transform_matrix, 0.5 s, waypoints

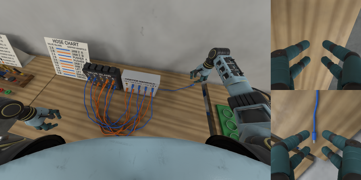R 540 -455 951, 0 0 -100, 92 40 0, 22, tips 19 -19 131, 19 19 131, -19 20 131, -19 -20 131. L 226 454 979, 1 0 -100, -100 8 -1, 23, tips 19 20 131, 19 -19 131, -19 -19 131, -19 19 131. Base. Head 0 60. Camera 120 0 1500, 51 0 -86, 0 -100 0
right matrix: -0.396 0.918 -0.002 0.540 0.918 0.396 0.001 -0.455 0.002 -0.002 -1.000 0.951; gripper: 0.022; thumb: 0.019 -0.019 0.131; index: 0.019 0.019 0.131; middle: -0.019 0.020 0.131; ring: -0.019 -0.020 0.131
left matrix: -0.075 -0.997 0.005 0.226 -0.997 0.075 0.000 0.454 -0.001 -0.005 -1.000 0.979; gripper: 0.023; thumb: 0.019 0.020 0.131; index: 0.019 -0.019 0.131; middle: -0.019 -0.019 0.131; ring: -0.019 0.019 0.131
base: 0.000 0.000 0.000
head: 0.002 1.039

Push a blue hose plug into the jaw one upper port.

right matrix: -0.396 0.918 -0.002 0.541 0.918 0.396 0.001 -0.455 0.002 -0.001 -1.000 0.905; gripper: 0.023; index: 0.019 0.020 0.131; ring: -0.019 -0.019 0.131
left matrix: -0.075 -0.997 0.007 0.226 -0.997 0.075 0.000 0.454 -0.001 -0.007 -1.000 0.933
